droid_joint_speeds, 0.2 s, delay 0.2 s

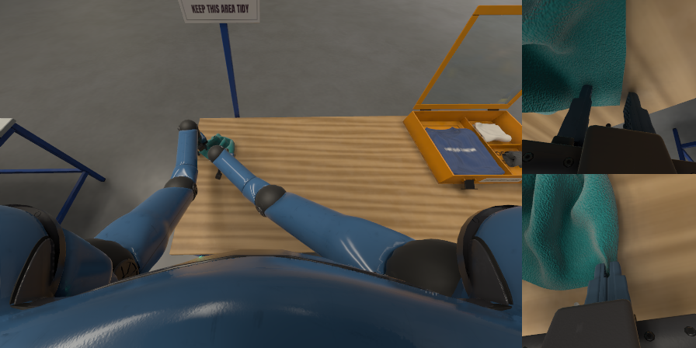R joints -42 43 39 -22 -63 51, 618 172 24, 47 -2 -88, -4 -100 0, 4. L joints 10 37 52 -3 -76 -147, 689 331 20, 22 9 -97, -67 74 -9, 39. Torso joints 679. Base. Head 0 60. Camera 97 0 788, 50 0 -87, 0 -100 0

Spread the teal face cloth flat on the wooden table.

[0.00, 0.01, -0.01, 0.00, 0.01, 0.00, 0.97, 0.00, 0.01, -0.04, 0.00, 0.03, 0.00, 0.59, 0.000, 0.000, 0.000, 0.00, 0.00, 0.00]
